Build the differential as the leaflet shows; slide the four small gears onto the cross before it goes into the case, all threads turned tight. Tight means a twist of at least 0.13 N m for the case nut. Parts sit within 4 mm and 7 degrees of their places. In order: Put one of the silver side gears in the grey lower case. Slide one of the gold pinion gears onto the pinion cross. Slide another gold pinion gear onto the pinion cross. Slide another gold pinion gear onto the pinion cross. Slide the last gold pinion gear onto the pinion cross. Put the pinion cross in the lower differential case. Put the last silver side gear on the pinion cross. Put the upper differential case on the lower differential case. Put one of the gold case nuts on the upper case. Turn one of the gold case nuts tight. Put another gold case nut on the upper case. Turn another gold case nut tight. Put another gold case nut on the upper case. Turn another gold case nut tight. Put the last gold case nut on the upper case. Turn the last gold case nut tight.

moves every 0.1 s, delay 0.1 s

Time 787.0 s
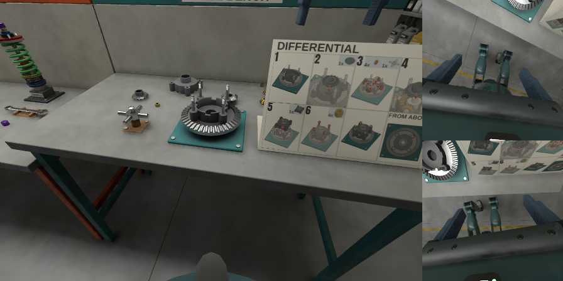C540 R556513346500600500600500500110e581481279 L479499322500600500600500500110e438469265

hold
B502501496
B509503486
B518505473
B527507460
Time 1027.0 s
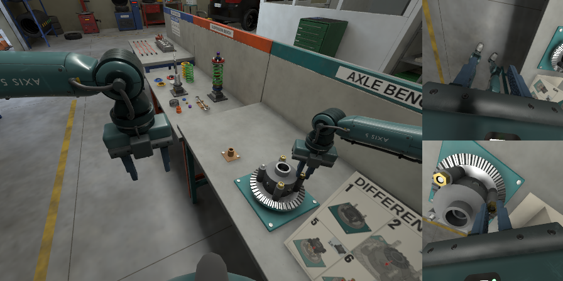C540 R578623350499600500594501467016e614548287 L469579317500600500593500536058e398518292

R500500500500544500500
R500500500500553500500e501498499
R500500500500555500500
R500500500500555500500
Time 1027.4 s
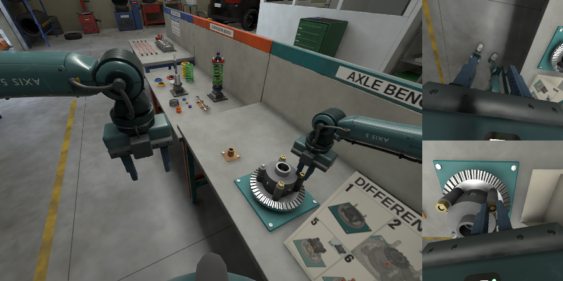C540 R578623350499600500545501411016e614548287 L469579317500600500593500536058e398518292

R500500500500554500500
R501500500500555500500
R501500500500555500500
R501500500500555500500e500498500
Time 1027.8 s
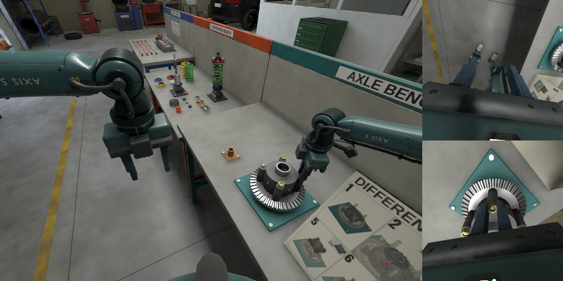C540 R578623350500600501464501407016e614549287 L469579317500600500593500536058e398518292

R500500500500555500500
R500500500500555500500
R500500500500555500500
R500500500500555500500
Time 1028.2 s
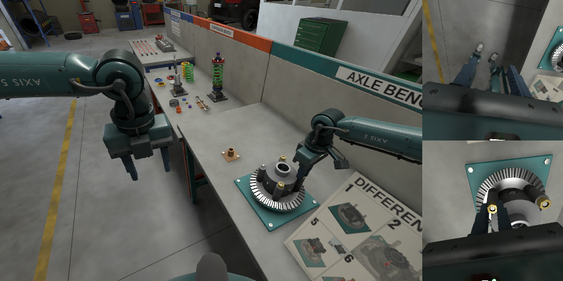C540 R578623350501600500406501465016e614549287 L469579317500600500593500536058e398518292

R500500499500554500500
R500500499500555500500
R500500499500555500500e500499500
R500500499500555500500
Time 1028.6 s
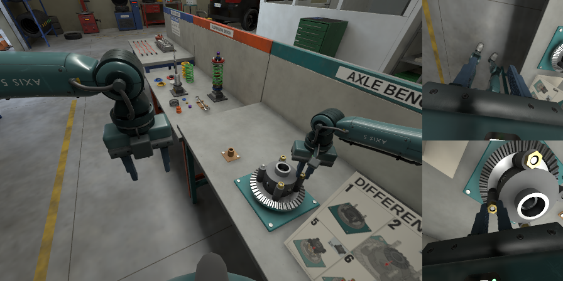C540 R578623350501600500412501547016e614549287 L469579317500600500593500536058e398518292

R500500500500555500500
R500500500500555500500
R500500499500553500500
R500500499500543500500e501498499
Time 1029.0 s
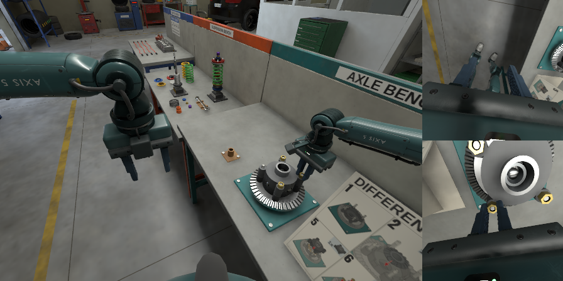C540 R578623350501600499474501597016e614550287 L469579317500600500593500536058e398518292

R500500500500533500500
R500500500500528500500
R500500500500526500500
R500500500500518500500
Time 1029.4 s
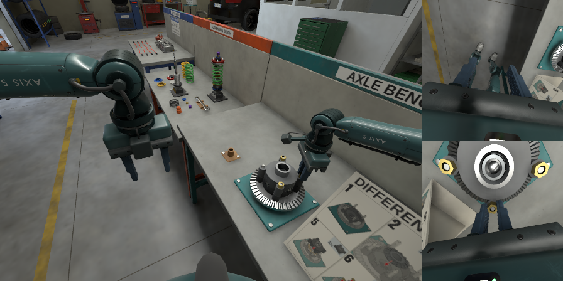C540 R578623350500600500518500598017e614550287 L469579317500600500593500536058e398518292

hold
hold
R500500500500501500510
hold
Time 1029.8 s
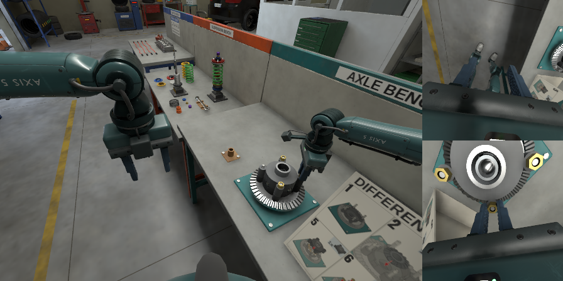C540 R578623350500600500524500597023e614550287 L469579317500600500593500536058e398518292

hold
hold
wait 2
R500490500
R501480500500499500500
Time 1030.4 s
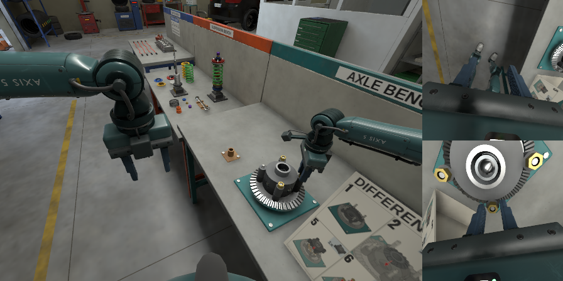C540 R578623350500600499524500597028e614550287 L469579317500600500593500536058e398518292

R503473501500493500500
R505472503500486500504
R510480507500473500500
R515492509500461500500
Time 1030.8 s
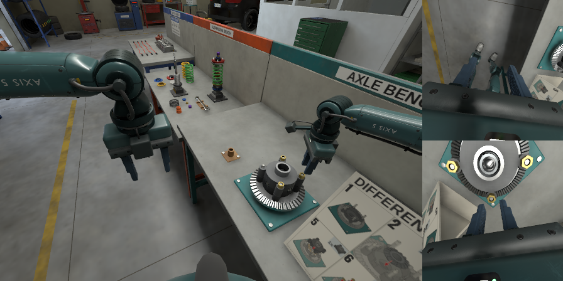C540 R580611351500600500508500600032e615546286 L469579317500600500593500536058e398518292

R518499509500455500500
R520501508500453500500
R523503505500452500500
R525506501500453500500e505498495
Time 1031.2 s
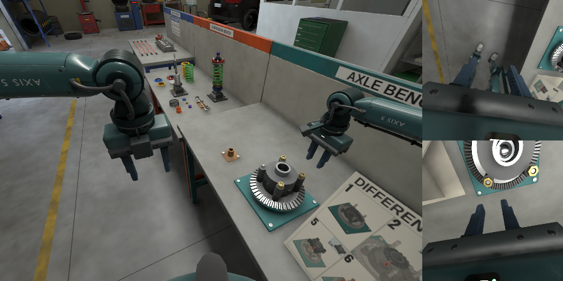C540 R587611355500600500451500587032e616546286 L469579317500600500593500536058e398518292

R529509496500452500500
R531510493501453500500
R534513488500453500500
R536515485500452500500
